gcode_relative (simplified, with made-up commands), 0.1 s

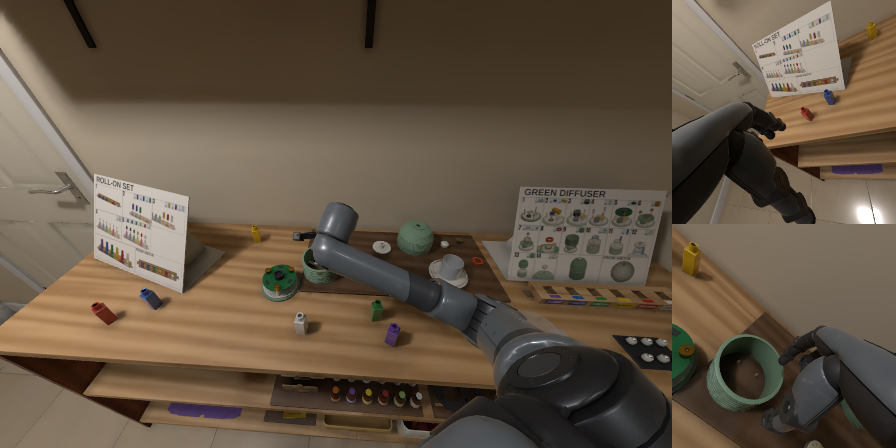R 567 -231 126, 0 -1 -100, 91 -42 0, 40, tips 17 8 124, 27 86 125, 6 44 74, -13 40 66. L 427 428 291, -1 1 -100, -100 0 1, 96, tips 17 13 122, 29 -106 123, 6 -107 125, -18 -107 121. Base. Head -25 38. Camera 128 -36 611, 71 -33 -62, -43 -90 0

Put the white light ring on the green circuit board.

T1 G91 G1 X-11.0 Y-21.3 Z-0.5 A0.1 B0.1 C3.1 S39.7
T1 M100 (thumb) 0.0 -7.3 0.5
T1 M100 (index) 0.3 3.9 -0.1
T1 M100 (middle) 0.0 0.5 1.7
T1 M100 (ring) 0.2 0.1 1.5
